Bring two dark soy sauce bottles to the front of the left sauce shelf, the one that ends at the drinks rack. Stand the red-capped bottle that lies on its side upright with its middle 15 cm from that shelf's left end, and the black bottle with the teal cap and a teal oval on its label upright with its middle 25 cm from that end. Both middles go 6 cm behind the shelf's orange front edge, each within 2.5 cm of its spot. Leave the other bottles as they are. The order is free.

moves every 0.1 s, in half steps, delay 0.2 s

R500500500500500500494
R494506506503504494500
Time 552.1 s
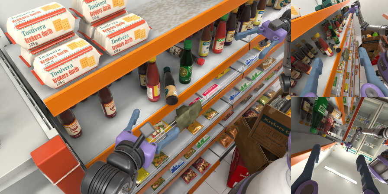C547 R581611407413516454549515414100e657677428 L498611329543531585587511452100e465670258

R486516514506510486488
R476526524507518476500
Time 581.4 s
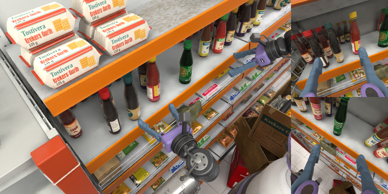C547 R573632409430564532542500591100e673641417 L497630351448512585585500552100e466660263

hold
hold
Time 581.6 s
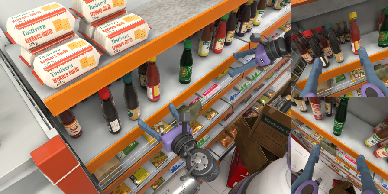C547 R573632409430564532542500591100e673641417 L497630351448512585585500552100e466660263

hold
hold
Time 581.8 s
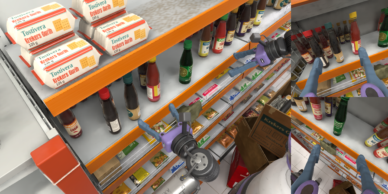C547 R573632409430564532542500591100e673641417 L497630351448512585585500552100e466660263

hold
hold
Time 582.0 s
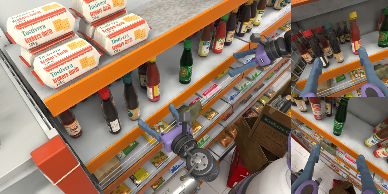C547 R573632409430564532542500591100e673641417 L497630351448512585585500552100e466660263

hold
hold
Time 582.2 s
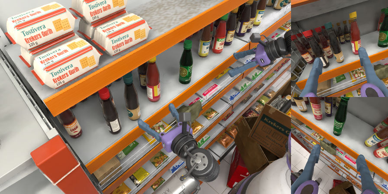C547 R573632409430564532542500591100e673641417 L497630351448512585585500552100e466660263

hold
hold
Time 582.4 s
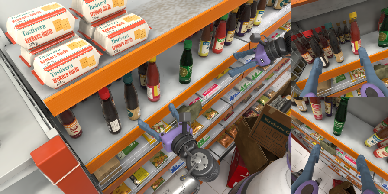C547 R573632409430564532542500591100e673641417 L497630351448512585585500552100e466660263

hold
hold
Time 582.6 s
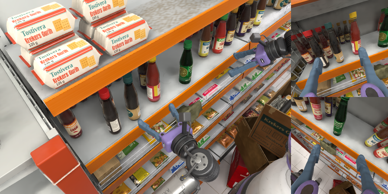C547 R573632409430564532542500591100e673641417 L497630351448512585585500552100e466660263

hold
hold
hold
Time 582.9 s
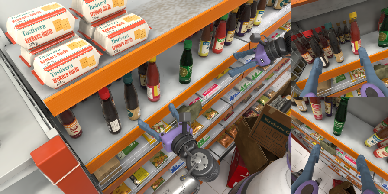C547 R573632409430564532542500591100e673641417 L497630351448512585585500552100e466660263

hold
hold
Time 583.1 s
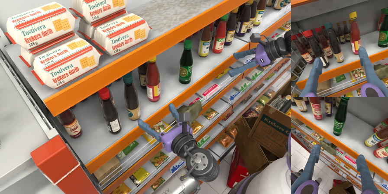C547 R573632409430564532542500591100e673641417 L497630351448512585585500552100e466660263

done
